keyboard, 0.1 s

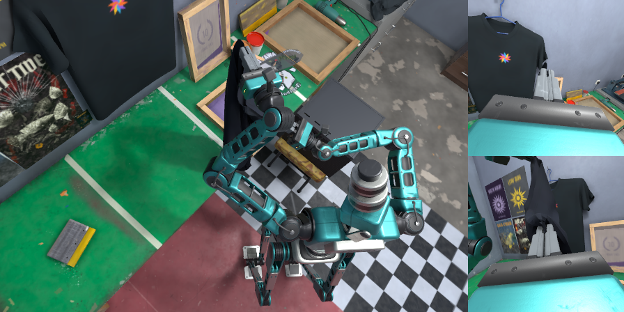R 274 863 532, -85 -37 38, 41 0 91, 7. L 114 614 573, -40 -4 92, 92 1 40, 2. Camera 1319, 12 91 40, 99 -14 0

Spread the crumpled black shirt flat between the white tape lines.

R> a5 r21 w8 l1 x2 L> a24 f2 w6 i1 q2 x2
